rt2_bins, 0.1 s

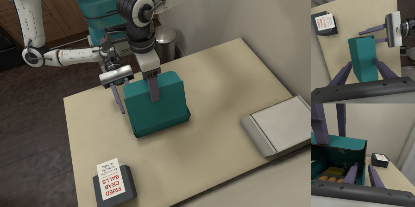R 517 -78 908, 98 4 -21, 4 -100 -1, 40. L 515 21 1006, 12 0 -99, -99 0 -12, 88. Camera 806 -36 1471, -43 10 -90, 33 94 -5

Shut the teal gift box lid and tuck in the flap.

0 120 125 128 128 129 139 176 128 128 128 128 128 128 80
